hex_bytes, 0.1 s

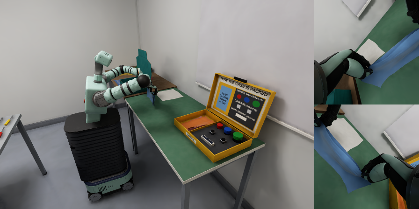R -59 616 1390, 0 100 0, 93 0 37, 0, tips 13 37 102, 18 48 105, 4 47 104. L -107 614 1552, 0 100 1, -93 0 -36, 1, tips 13 -34 103, 18 -47 105, 4 -48 104. Base. Camera 1556, -2 46 89, 100 4 0

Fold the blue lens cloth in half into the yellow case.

800800800800800800FFF800800800800800800800800800800800800800800800FFF8008008008008008008008008008966DF7BB
